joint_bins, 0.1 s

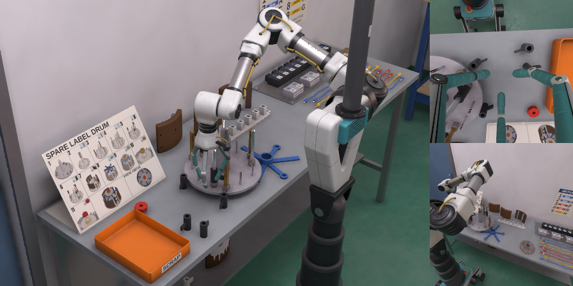R joints 114 0 -109 116 104 -64 51, 379 161 169, 0 0 -100, 54 84 0, 47, tips 0 -30 199, 26 15 199, -26 15 199. Torso joints 400. Base. Camera -708 1463 1463, 52 -64 -56, -77 -63 1

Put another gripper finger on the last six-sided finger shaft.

124 118 125 123 124 132 142 68 128 128 128 128 128 128 128 128 128 127 128 128 128
